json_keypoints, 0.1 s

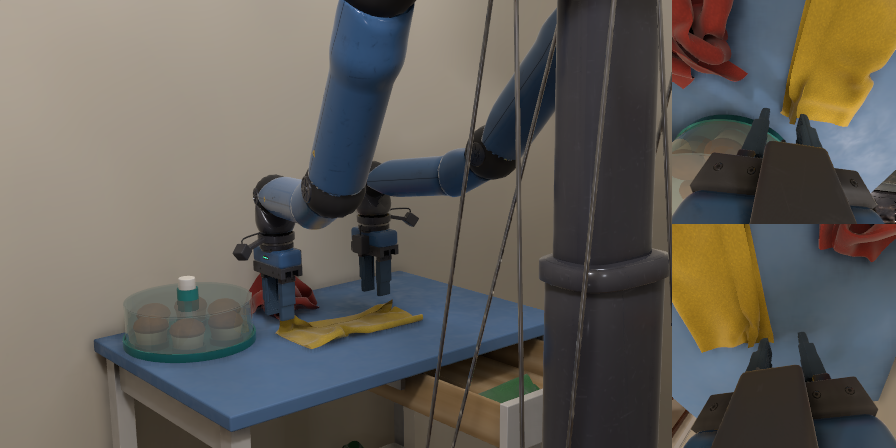R 603 -148 862, -1 -1 -100, 100 5 -1, 40. L 576 98 865, 0 -1 -100, -100 -5 0, 40. Base. Camera -984 1012 1401, 81 -55 -20, -56 -83 -3
{"right": {"points": [603.9, -147.3, 982.3, 573.1, -149.5, 862.6, 632.6, -146.6, 862.1]}, "left": {"points": [575.3, 99.1, 985.3, 545.8, 96.9, 865.2, 605.6, 99.9, 865.3]}, "base": [0.0, 0.0, 0.000]}

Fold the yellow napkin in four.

{"right": {"points": [603.4, -148.5, 994.0, 572.6, -150.8, 874.2, 632.1, -147.8, 873.7]}, "left": {"points": [574.6, 98.8, 993.9, 545.1, 96.7, 873.8, 604.9, 99.7, 874.0]}, "base": [-0.1, 0.0, 0.000]}
